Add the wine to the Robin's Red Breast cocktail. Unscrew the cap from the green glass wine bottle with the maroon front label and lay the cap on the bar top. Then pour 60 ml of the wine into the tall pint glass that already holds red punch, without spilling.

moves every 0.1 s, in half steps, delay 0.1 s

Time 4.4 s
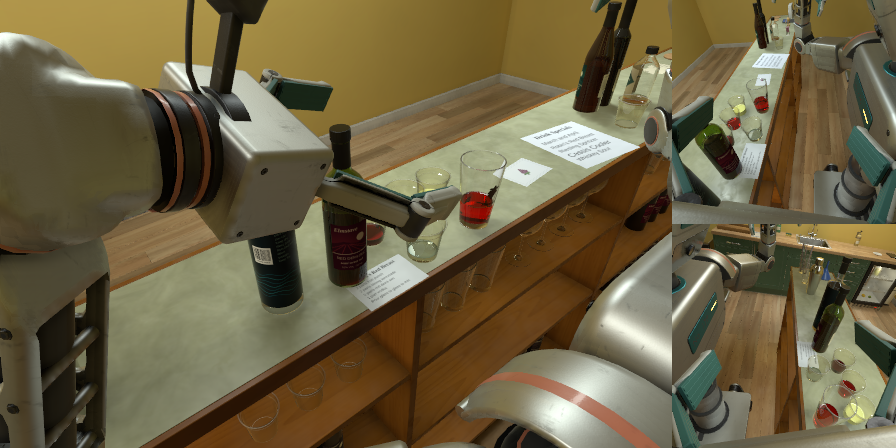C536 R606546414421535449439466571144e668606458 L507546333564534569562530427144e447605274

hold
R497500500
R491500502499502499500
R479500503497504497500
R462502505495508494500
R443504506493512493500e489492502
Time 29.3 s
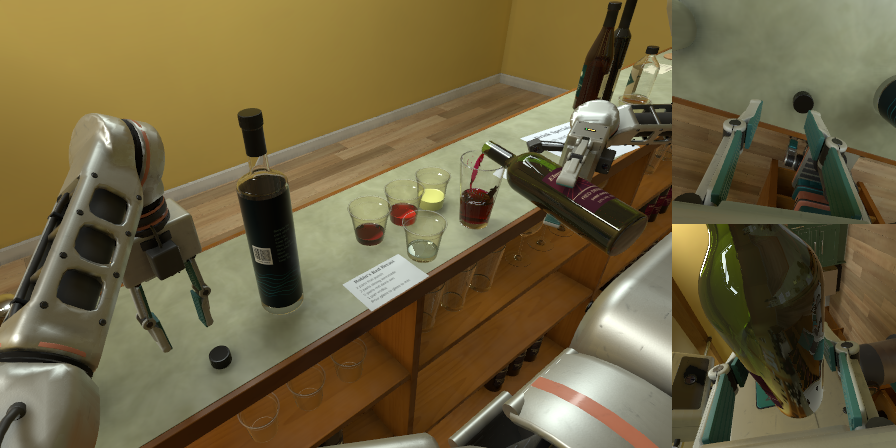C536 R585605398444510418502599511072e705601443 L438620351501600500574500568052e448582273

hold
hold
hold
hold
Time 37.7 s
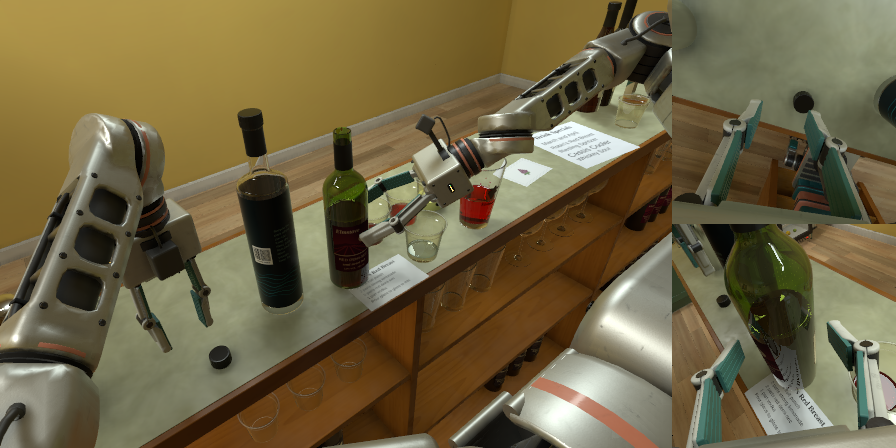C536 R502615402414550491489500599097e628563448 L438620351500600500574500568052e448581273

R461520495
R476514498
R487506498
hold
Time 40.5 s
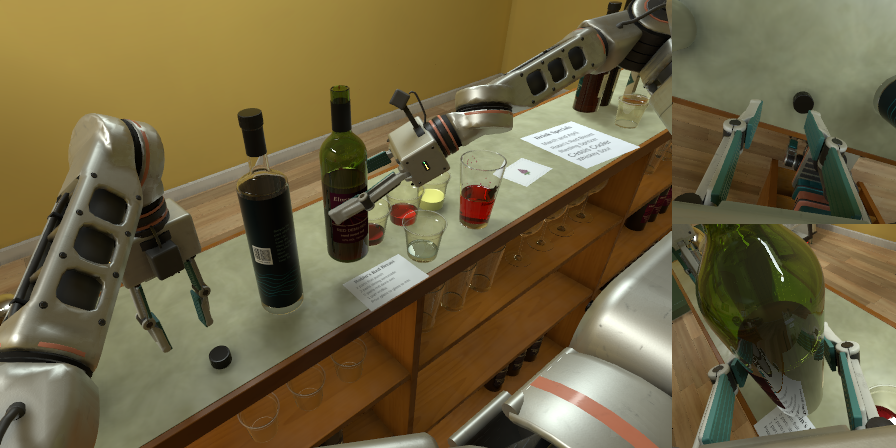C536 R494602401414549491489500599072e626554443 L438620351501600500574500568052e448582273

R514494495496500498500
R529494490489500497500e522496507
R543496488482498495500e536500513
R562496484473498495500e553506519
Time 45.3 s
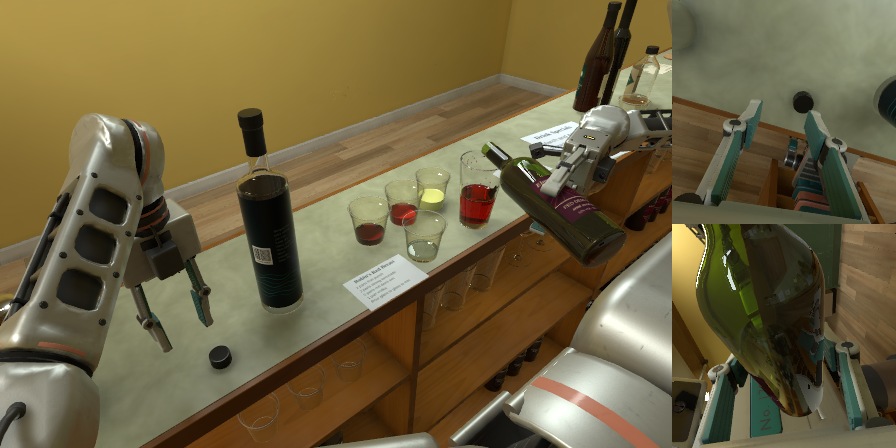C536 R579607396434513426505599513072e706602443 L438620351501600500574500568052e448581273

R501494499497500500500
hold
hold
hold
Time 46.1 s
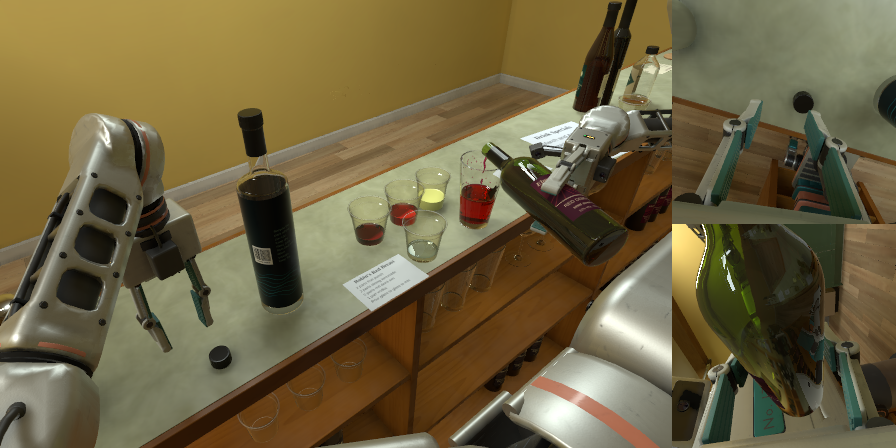C536 R579607396434512426505599512072e706603443 L438620351501600500574500568052e448581273

hold
hold
hold
hold
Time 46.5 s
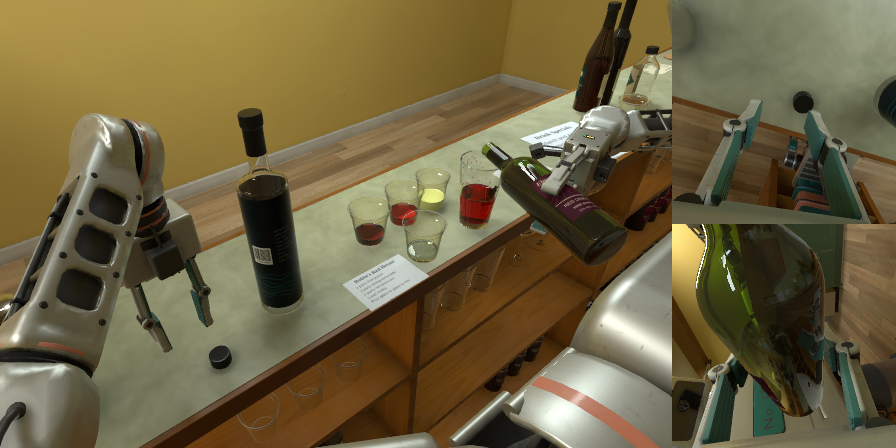C536 R579607396434512426505599512072e706603443 L438620351501600500574500568052e448581273

hold
hold
hold
hold
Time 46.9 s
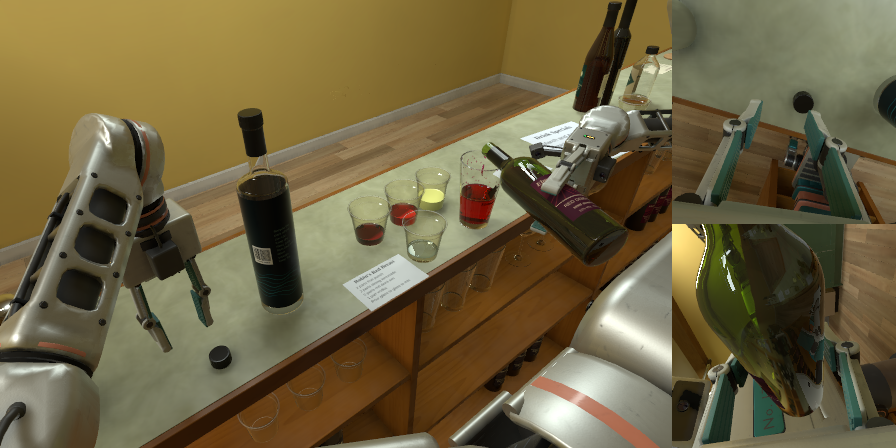C536 R579607396434512426505599512072e706603443 L438620351501600500574500568052e448581273

R499504501507500502500
R499510501511500503500e499490501
R499516501517500506500
R500518503518500505500
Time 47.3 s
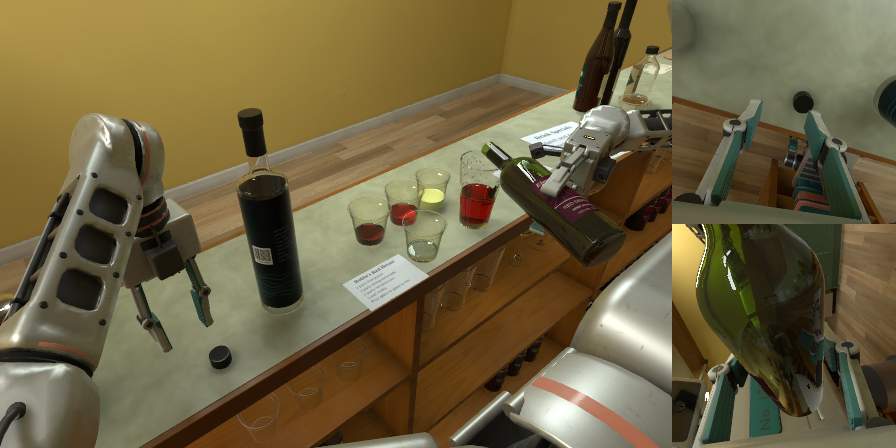C536 R579608396434514427504599516072e706602443 L438620351500600500574500568052e448581273

R500520503520502507500
R498518504518502505500
R499512501513500505500
hold
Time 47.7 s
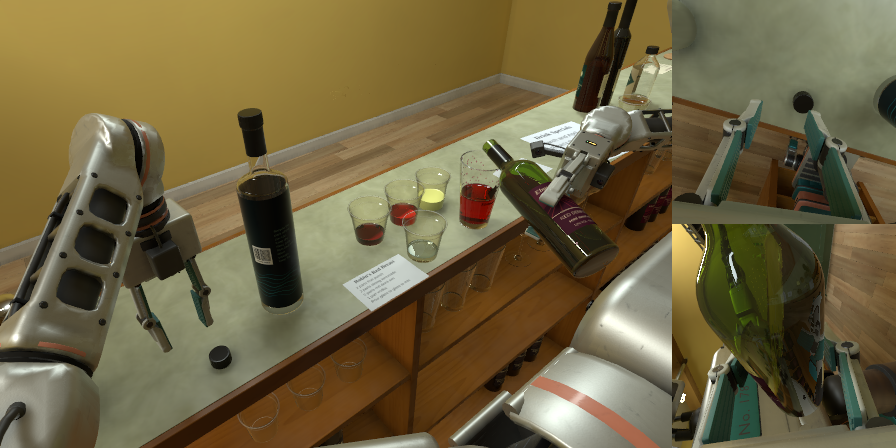C536 R578612396433520429501596527072e707601442 L438620351500600500574500568052e448581272

hold
hold
hold
hold
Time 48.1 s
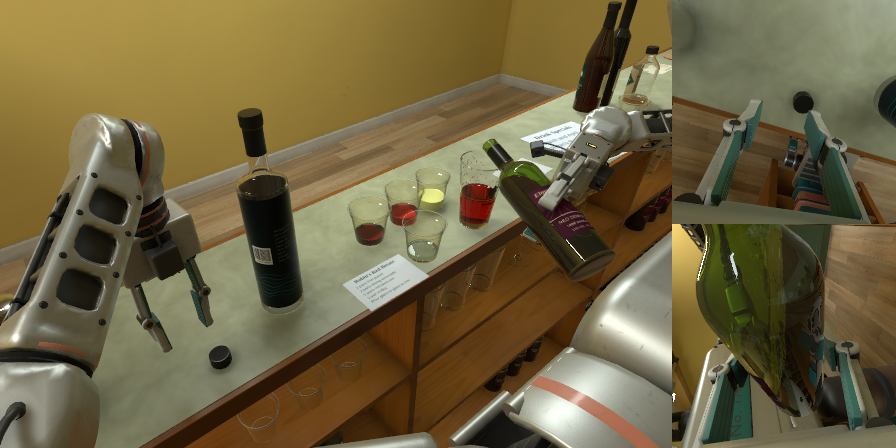C536 R578612396433521429500596529072e707601442 L438620351501600500574500568052e448581272

hold
hold
hold
R494492497503502500500
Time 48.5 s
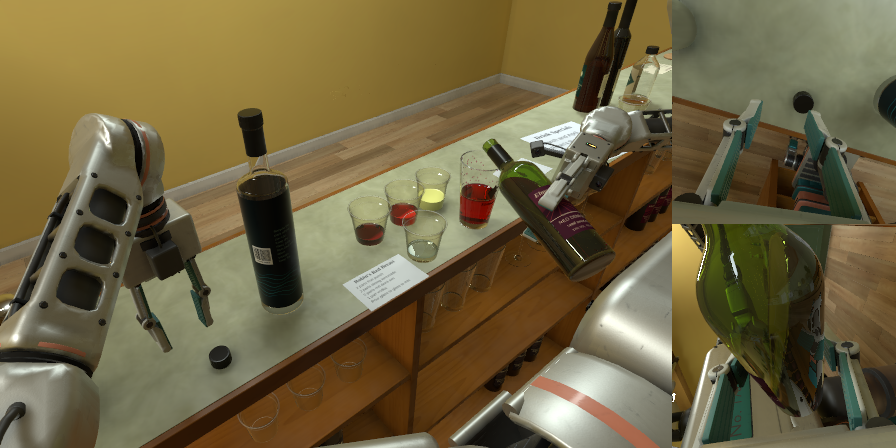C536 R578612396433521429500596529072e707601442 L438620351501600500574500568052e448581272

R485486495507502502500
R459474491514504503500
R435466489524504505500
R414460489532504509500
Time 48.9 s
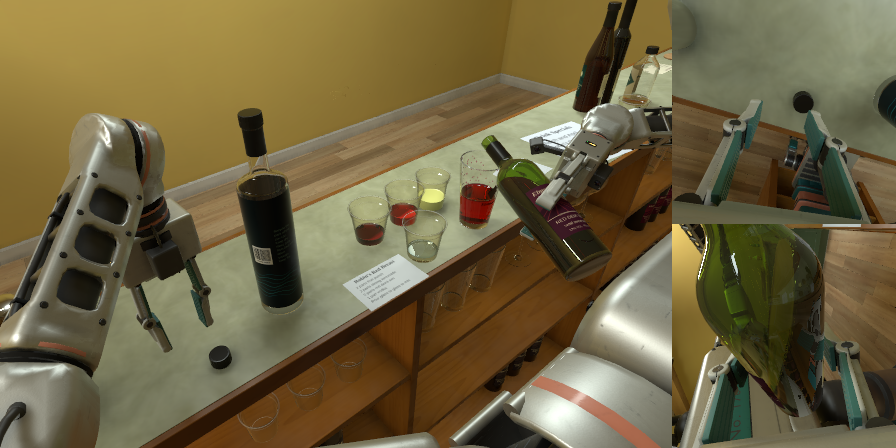C536 R574610395431524431499594534072e702600446 L438620351500600500574500568052e448581272

R406456492539504510500
R403456494542504513500
R404458496545504513500
R404464499545504513500e403416524
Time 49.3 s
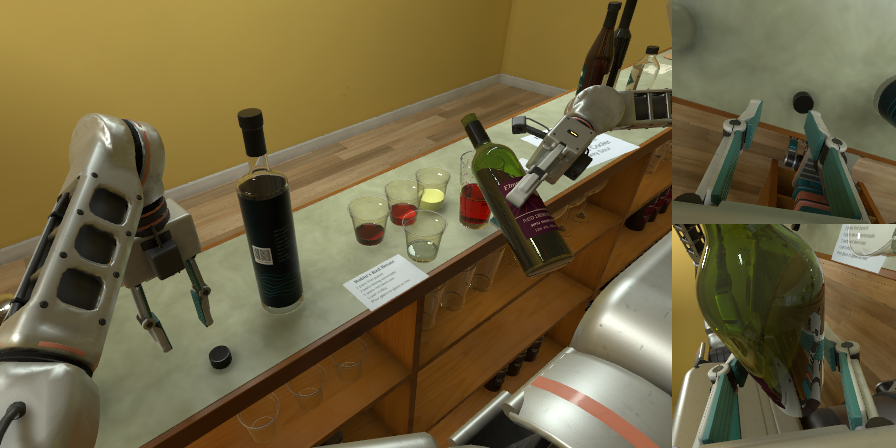C536 R559604394429535439495584554072e685591454 L438620352500600500574500568052e448581273

R404468501545504513500
R405472503545504513500
R406474504545504513500
R406478507545506513500
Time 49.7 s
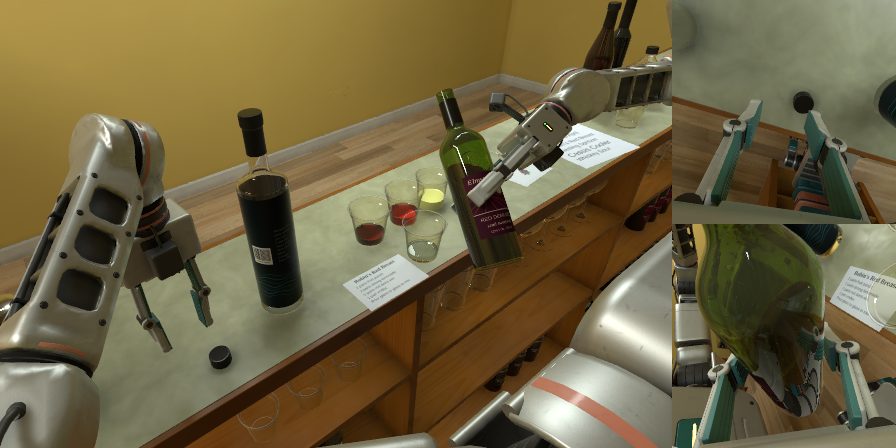C536 R545600394425543449491569572072e673581456 L438620351500600500574500568052e448582273

R406482507546506512500
R406488510546504512500
R405494511546504512500
R403502513545504513500
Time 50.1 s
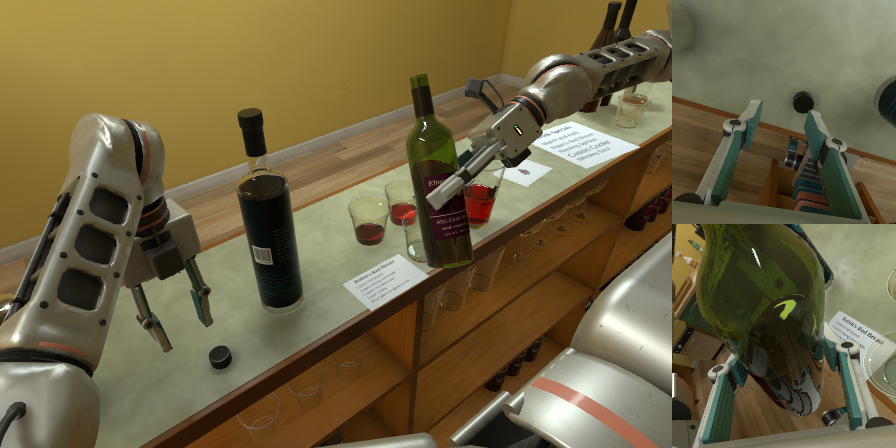C536 R529598394421549463489547587072e658566453 L438620351500600500574500568052e448582273

R400510515545504513500
R397526518545504513500
R396542519545504513500
R400564521538504512500e396516484
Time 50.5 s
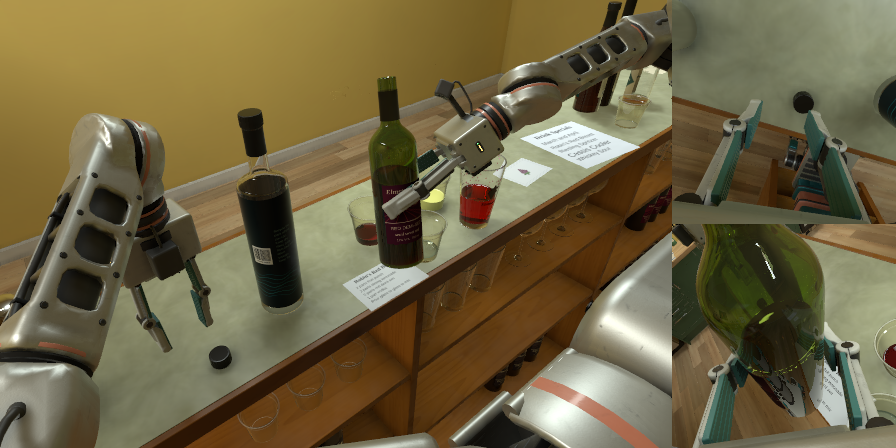C536 R513601397417552478488522597072e642556448 L438620351500600500574500568052e448582273

R411578521531504510500e405542494
R435574518520502507500e428550501
R460560515e452546503
R478536512507500502500e477530505
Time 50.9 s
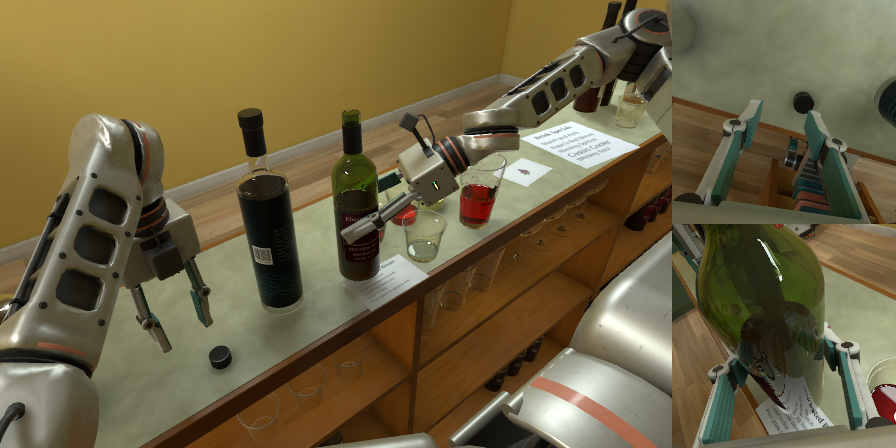C536 R497615400414550490489502599072e624563447 L438621352501600500574500568052e448581273

R491520508e487518501
Re494508500
hold
hold
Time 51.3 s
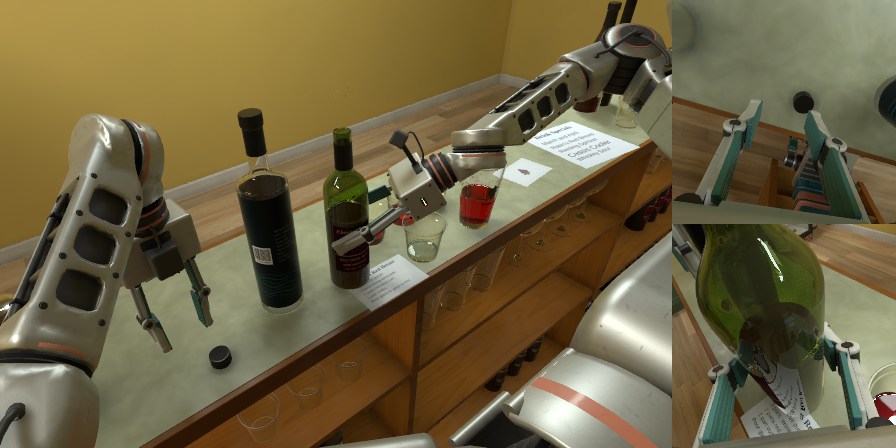C536 R495618401414550490489500599072e623566447 L438620351501600500574500568052e448582272

hold
R501502501500502500525
hold
R504500502
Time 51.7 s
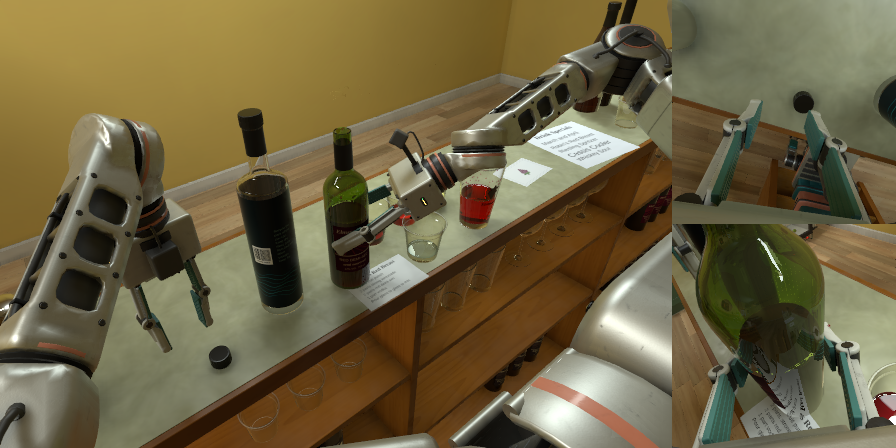C536 R495618401414549491490500599075e623566448 L438620351501600500574500568052e448581273

hold
R506500500
R510496502
R527488503e527482503
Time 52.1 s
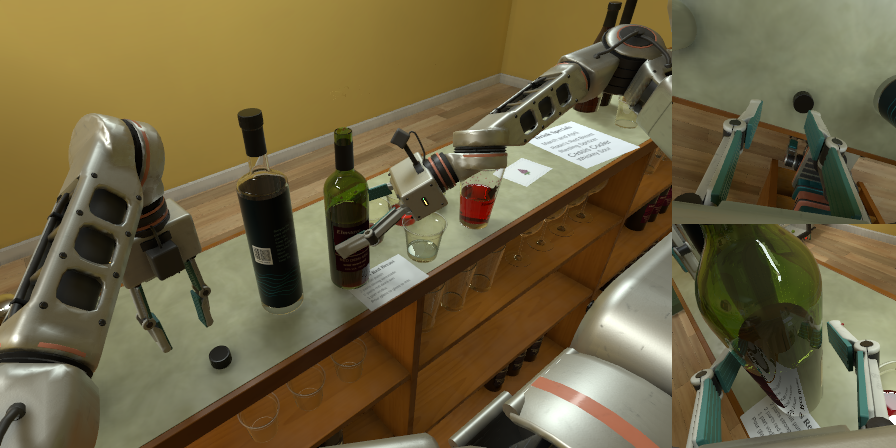C536 R495618401414550491490500600098e623566448 L438620351501600500574500568052e448582273

R551480505e548478508
R580476508e574476513
R601478510e597480517
R606486512e603486517
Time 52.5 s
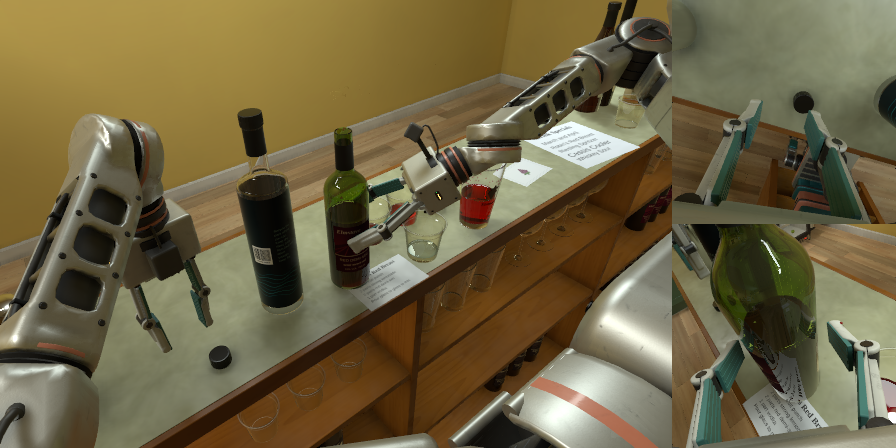C536 R504615402413549491490500600098e634563450 L438620351501600500574500568052e448582272

R599494510e597494514
R578498508e576496509
R555498504
R531498501
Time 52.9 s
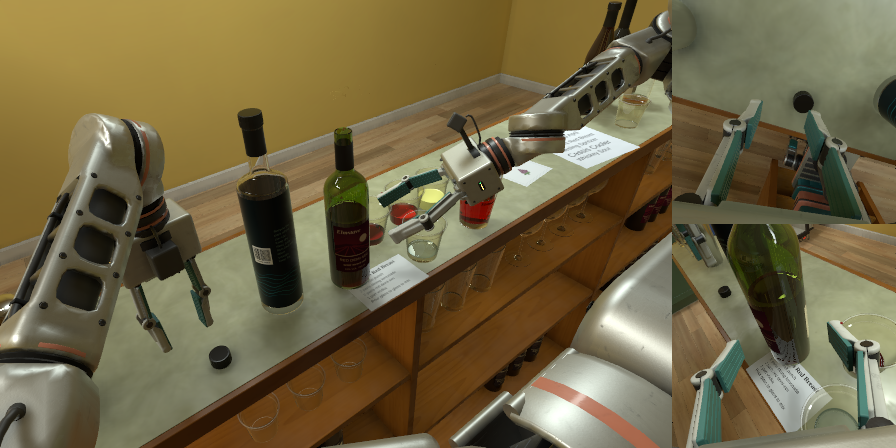C536 R520614404413549491490500600098e648562452 L438620351501600500574500568052e448581272

hold
hold
hold
hold
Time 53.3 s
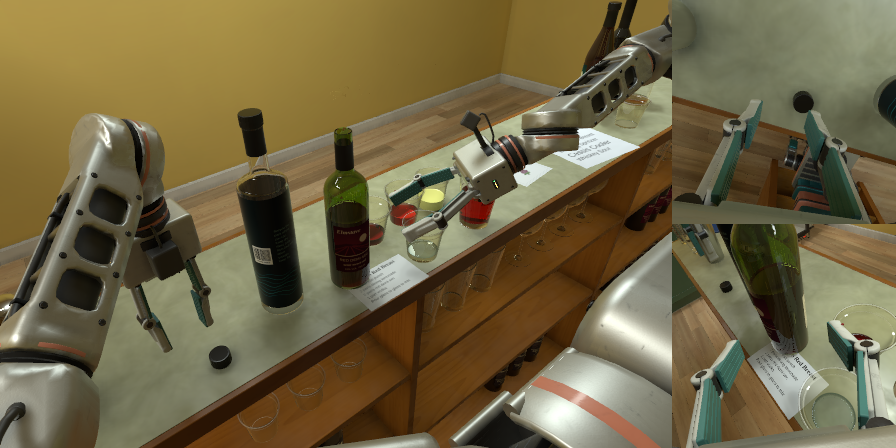C536 R523613404414550491490500600097e650562452 L438620351501600500574500568052e448581272

hold
hold
hold
R500500500
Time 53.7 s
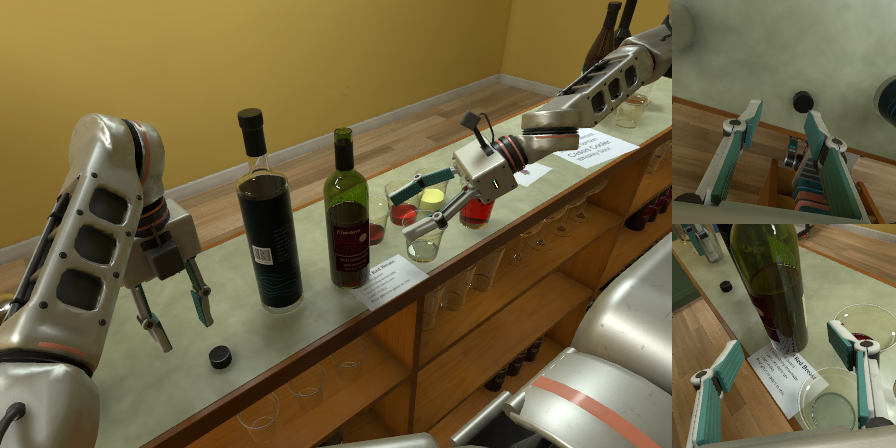C536 R523613404414550491490500600097e650562452 L438620351501600500574500568052e448581272

hold
hold
hold
hold
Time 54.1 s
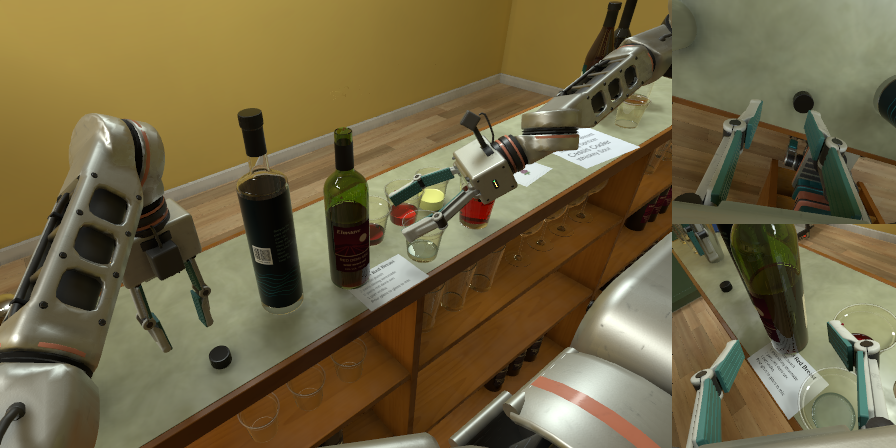C536 R523613404414550491490500600098e650562452 L438620351500600500574500568052e448581272

hold
hold
hold
hold
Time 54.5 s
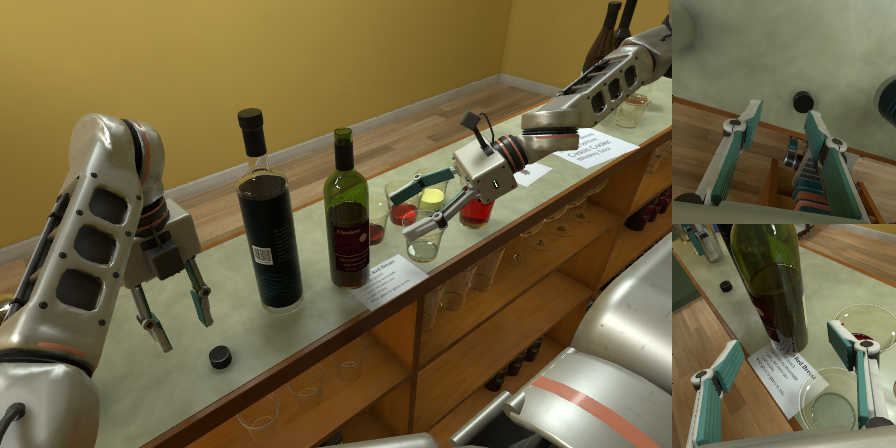C536 R523613404414550491490500600098e650562452 L438620351500600500574500568052e448581272

done
